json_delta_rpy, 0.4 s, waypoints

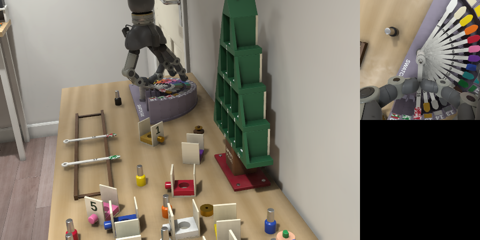R 765 41 73, 0 0 -100, 99 -12 0, 1, tips 0 -14 158, 30 108 170, 0 10 160, -30 106 171. Camera -6 -944 513, 61 68 -41, 72 -69 -6

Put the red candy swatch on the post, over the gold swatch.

{"arm": {"position": {"x": 0.2, "y": -0.8, "z": -3.6}, "grip": 0.00, "thumb": {"thumb_x": 0.0, "thumb_y": 2.0, "thumb_z": -1.1}, "index": {"index_x": 0.0, "index_y": 0.3, "index_z": -0.2}, "middle": {"middle_x": 0.0, "middle_y": -3.8, "middle_z": -1.9}, "ring": {"ring_x": 0.0, "ring_y": 0.9, "ring_z": -0.2}}}
